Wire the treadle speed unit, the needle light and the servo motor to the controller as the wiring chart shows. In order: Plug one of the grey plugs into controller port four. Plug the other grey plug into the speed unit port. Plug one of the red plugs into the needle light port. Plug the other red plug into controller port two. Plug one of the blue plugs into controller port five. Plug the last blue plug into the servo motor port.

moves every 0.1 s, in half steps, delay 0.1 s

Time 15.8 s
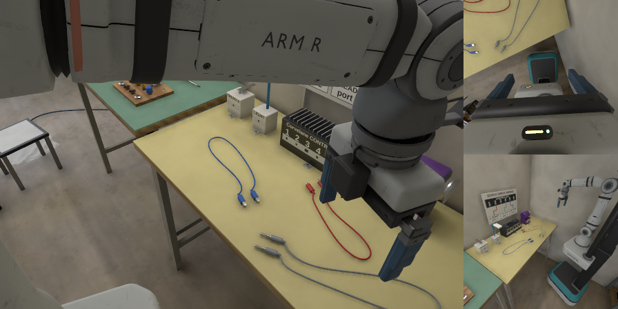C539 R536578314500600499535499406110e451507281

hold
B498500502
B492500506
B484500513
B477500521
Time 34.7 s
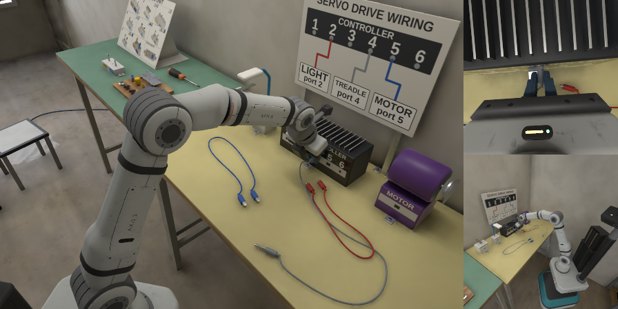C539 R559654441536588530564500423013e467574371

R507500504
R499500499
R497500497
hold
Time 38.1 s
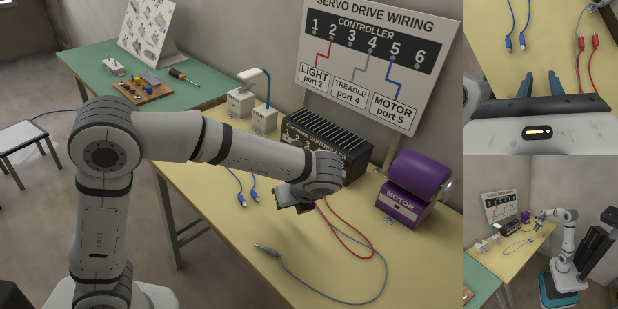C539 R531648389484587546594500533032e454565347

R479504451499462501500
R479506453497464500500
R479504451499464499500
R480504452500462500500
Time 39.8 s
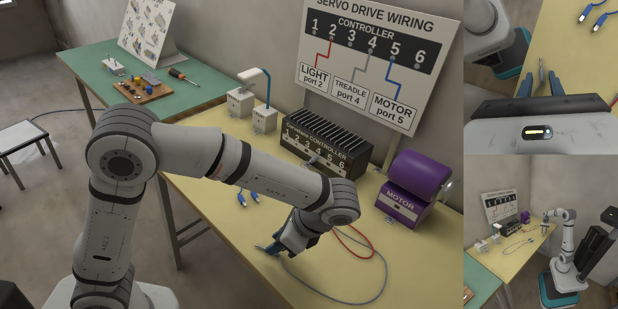C539 R521656365457588523548500588032e461567345

R501534501
R500522500
hold
hold
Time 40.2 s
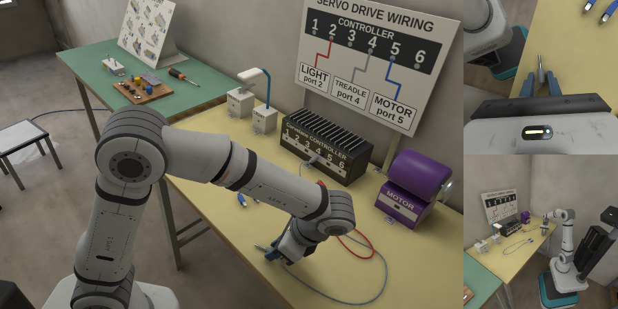C539 R521663366457587523548500588025e464568345

R500498500500500500475
hold
hold
hold
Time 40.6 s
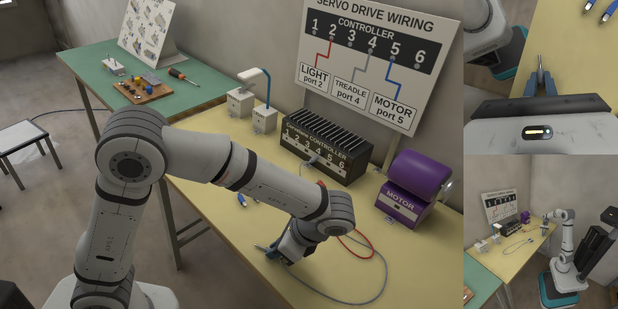C539 R521663366458588523548500588014e464568345

hold
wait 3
R501482501500506500500
R501464504500514500500
R496446518500524500500
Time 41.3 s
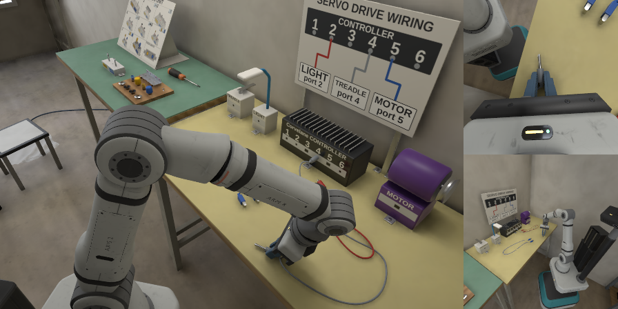C539 R521662366458587524550500587012e463568345

R489442537500532500500
R480456568499536499500
R473478592499538499500
R469490605499536499500
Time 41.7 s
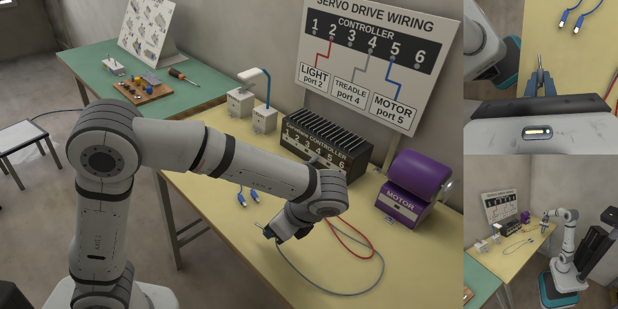C539 R519651374465588532567501574012e454565345

R469494608501536499500
R469494608501536499500
R471494606499536499500
R469494605499536499500
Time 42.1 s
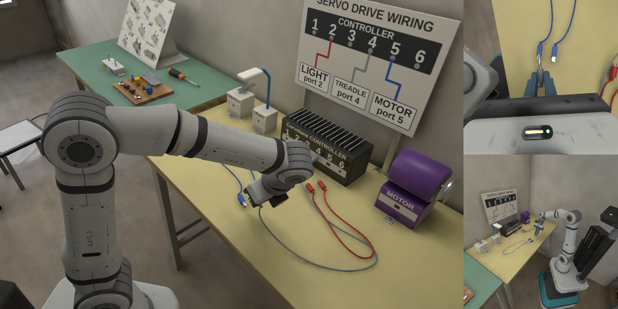C539 R512650397475589539585500553012e444563348

R469494608500536500500
R469494608500536500500
R471494606499536499500
R471494606499536499500
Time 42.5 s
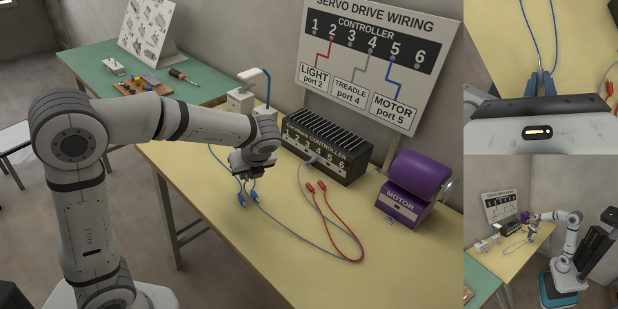C539 R505648420487590542596501529012e439562349

R471494606500534500500
R469494608500534500500
R469494608500536500500
R471494606499536501500
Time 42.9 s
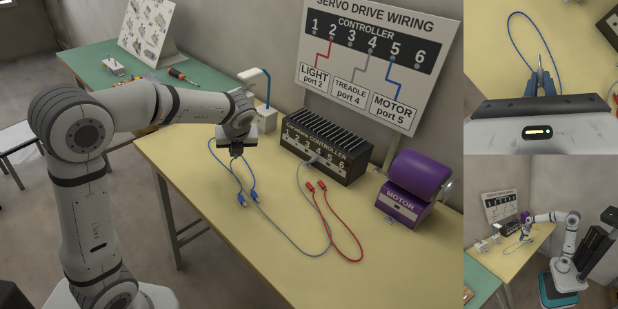C539 R499647442498591542600500503012e439563354

R471494606499534501500
R469494608499534501500
R468496606499534501500
R469496605499534501500
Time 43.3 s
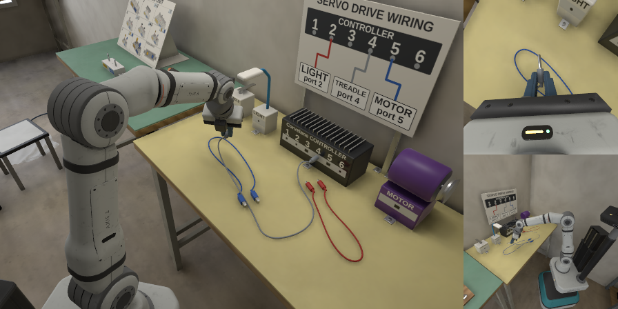C539 R492646465509591539597500476012e442565365

R469494605499534501500
R468494603499536501500
R469496602500536500500
R475502599500536500500
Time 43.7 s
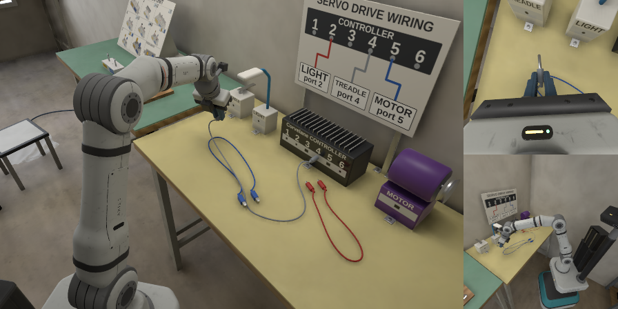C539 R486645485517592535589500455012e444571382

R485512595503534500500
R503532576508532494500
R519548552513528490500
R523544531510522490500
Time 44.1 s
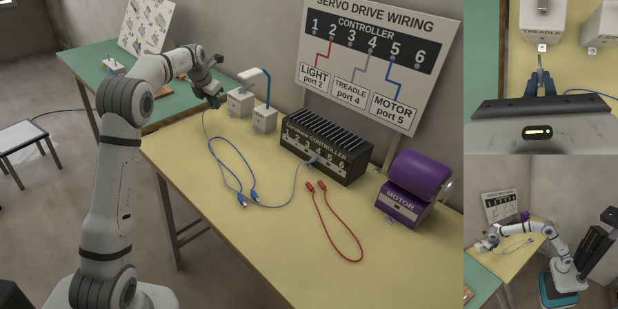C539 R483648507528591529572500431012e444581400

R521536518507514493500
R511520508504508496500
hold
hold
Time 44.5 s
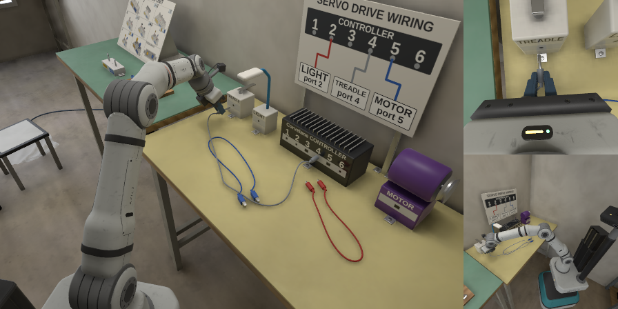C539 R487656512537588531563500423012e444585406

hold
R507492499501500499500
R516486499
R516488501
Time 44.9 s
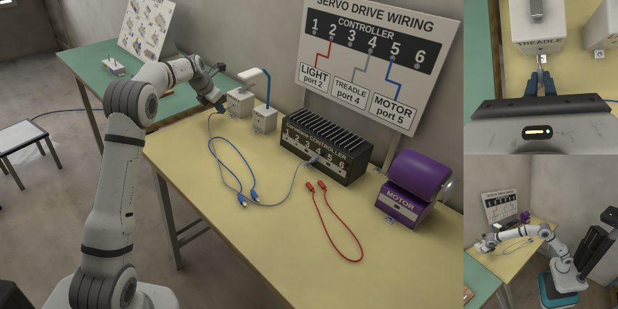C539 R487655512538587531563500422012e444585405

R511496506
R511500508
R513500510
R517500514
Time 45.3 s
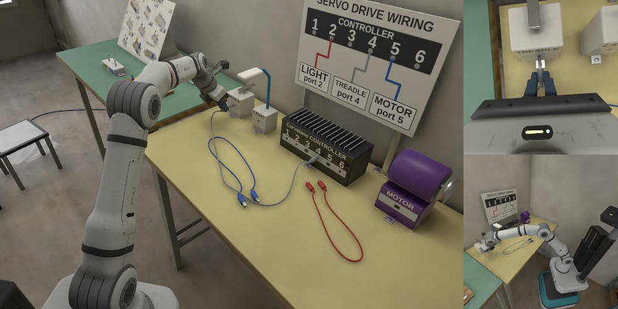C539 R490654513538587531563500422012e445586406

R521500515
R524500518
R526500520
R528500520
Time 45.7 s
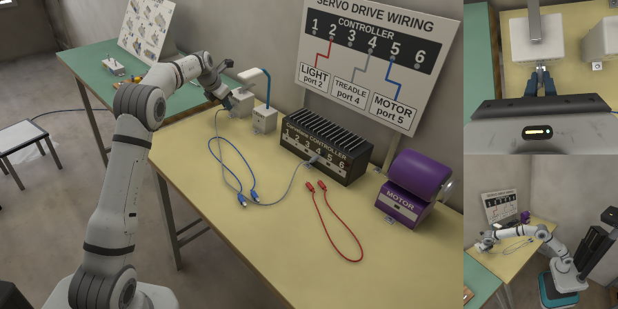C539 R493654516537588530563500422012e448589409

R526500517
R517500511
hold
hold
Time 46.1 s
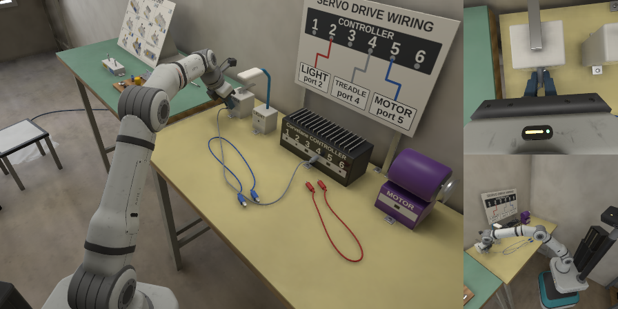C539 R495654518536589529563500422012e449592412

R508500503
R501500499
R500500497
hold
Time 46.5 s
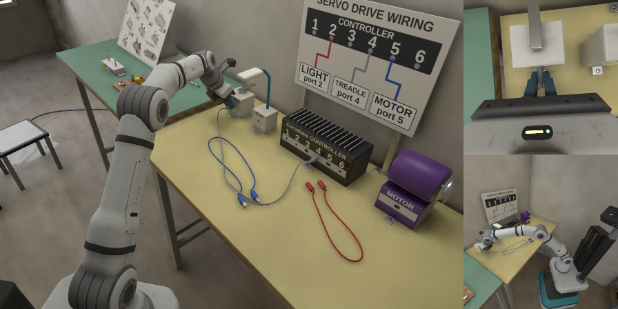C539 R495654518538587531563500423012e449591411

hold
R500500497500500500515
hold
hold
hold
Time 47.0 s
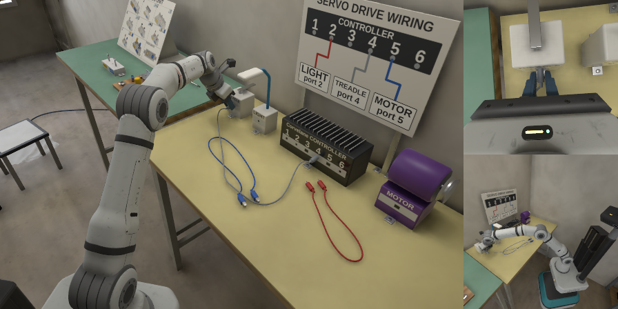C539 R495654517538587531563500423021e448590410

hold
hold
R493492496
R483478486
R472464466499498501500
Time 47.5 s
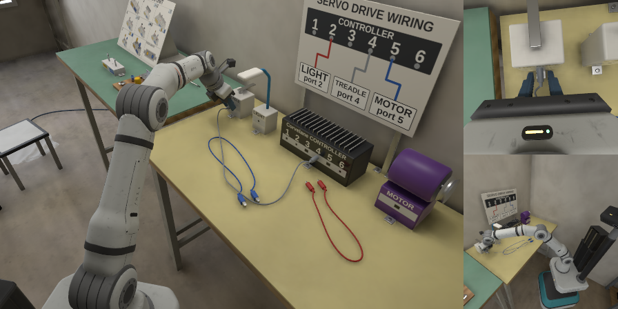C539 R495653517538587531563500423027e448590410

R466452441497494503500
R474460415494486506505
R497482398492478509500
R514502390489474511500
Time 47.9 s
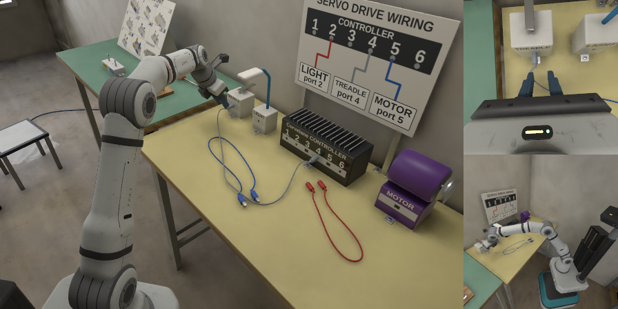C539 R489645505534588531567500426030e444580398

R519506387486474511500
R519504387486474511500
R521506388486474509500
R528506390489472506500
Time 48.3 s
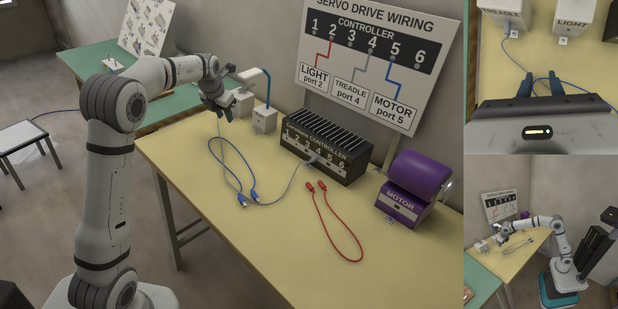C539 R492646481521593529581500441032e445570381

R534506392492470506500
R545506398494470503500
R553506404499472499500
R563506411503472497500
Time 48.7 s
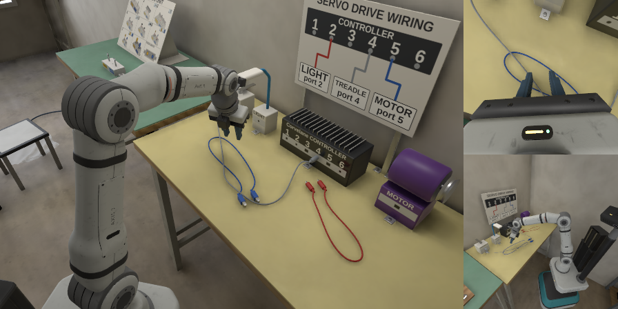C539 R499647458511596527592501460032e445566367

R572504416508470497500
R582504426513470496500
R587504435517472494500
R592504442521472496500
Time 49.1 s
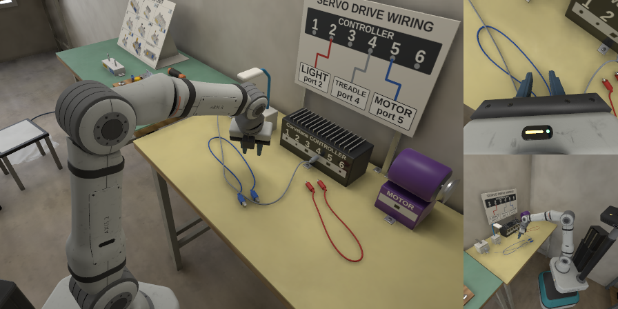C539 R514648440506593535598501481032e447565359

R595502447524474496500
R596504452525474497500
R595504453527474498500
R593508454525472500500
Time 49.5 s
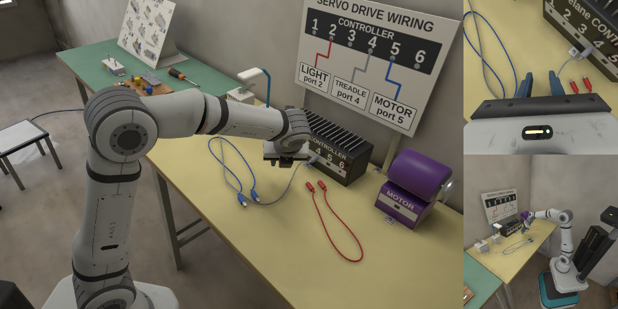C539 R534649429499585552600501501032e458567358

R585512457524470501500
R565520469517472503500
R532528484508474500500
R507524496503480500500
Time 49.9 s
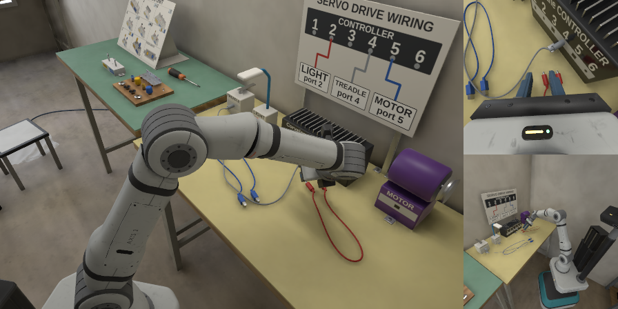C539 R551651421487576564598500520032e477575357

hold
R500502500
hold
hold
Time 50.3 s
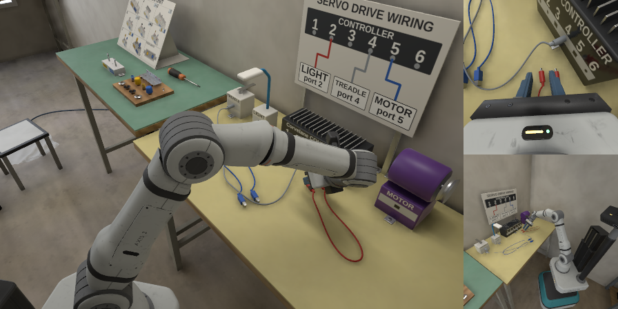C539 R553654420479574564595500531032e482578358

R499508501500498500493
R499518504
R500528506500496500500
R500530506500494500500
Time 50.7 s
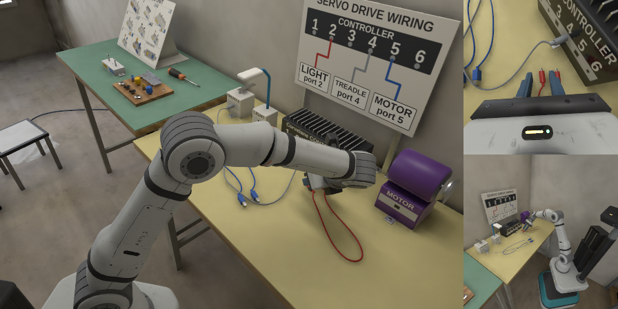C539 R553657420478574563595500532032e483579358

R500528506500494500500
R499522504
R499512501
R500504500
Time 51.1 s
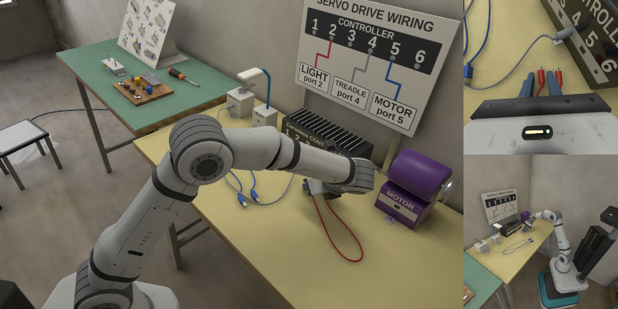C539 R553662421476574563594500535025e486581359

hold
R500500500500498500475
hold
hold
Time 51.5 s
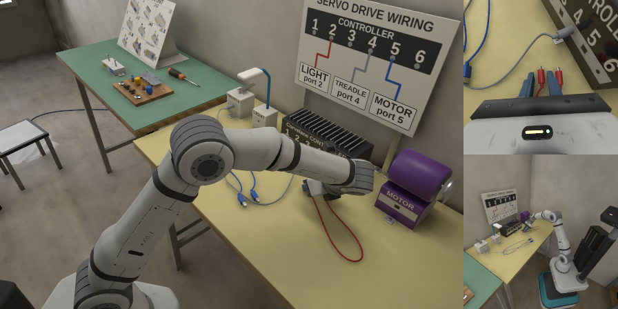C539 R553663421476574563593500536021e486581360

hold
hold
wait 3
R496484496500506500500
R489466492499514499500
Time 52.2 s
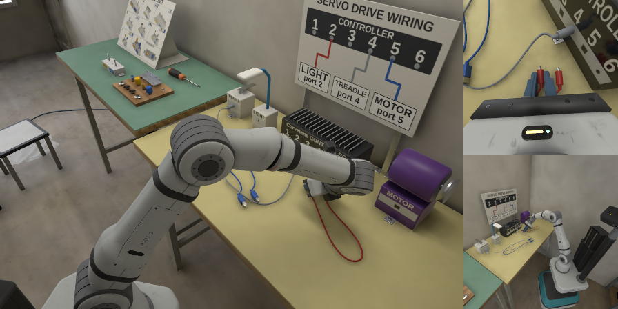C539 R553663421475574562593500536013e486581360

R476446496499522499500
R465442507497530500500
R451458533494534500500
R441480560493536499500
